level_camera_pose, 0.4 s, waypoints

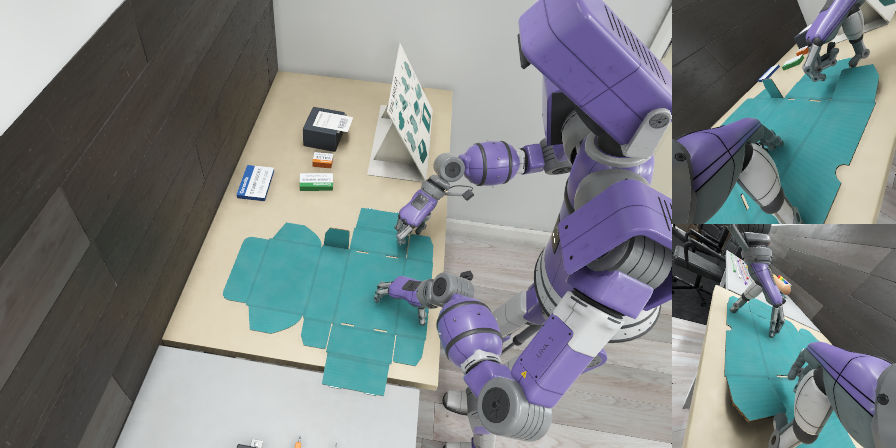R 217 1119 909, -13 99 -11, -73 -17 -67, 32, tips 14 14 108, 16 78 108, 6 44 74, -10 40 66. L 184 1133 705, -3 100 1, 77 3 -64, 96, tips 11 13 122, 21 -106 124, 3 -109 125, -13 -107 122. Base. Camera 1147, 1 76 65, 100 -1 0
R554780477487599489427483433032t500500500i500500500m500500500r500500500 L546783426497600501577503436096t500500500i500500500m500500500r500500500 B500500500

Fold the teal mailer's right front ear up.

R552773467487598488427483434027t505505498 L546785426499600501577501436091t508496502m503502502
